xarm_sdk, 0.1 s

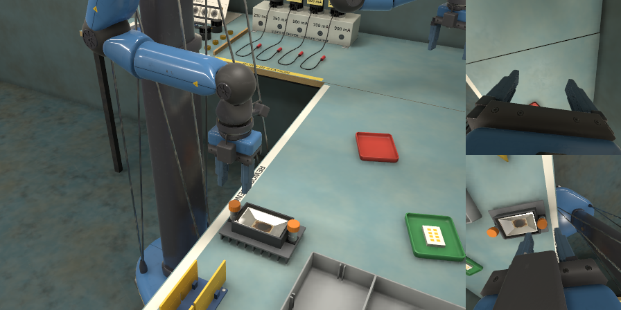R 222 -217 122, 0 0 -100, -99 -11 0, 45. L 457 548 204, 4 2 -100, 96 -29 4, 94. Base. Camera 634 -848 712, -45 69 -57, 83 55 0
right.set_servo_cartesian([222.2, -216.7, 121.8, 179.9, 0.1, -83.8])
right.set_gripper_position(405)
left.set_servo_cartesian([456.8, 547.6, 204.2, 177.9, -2.0, 73.3])
left.set_gripper_position(850)
base.move(0.0, 0.0, 0.0)

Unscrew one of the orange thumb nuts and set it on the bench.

right.set_servo_cartesian([225.6, -221.7, 101.6, 179.9, 0.1, -86.3])
left.set_servo_cartesian([456.6, 547.7, 204.1, 177.9, -2.0, 73.3])
base.move(-0.1, 0.1, 0.0)
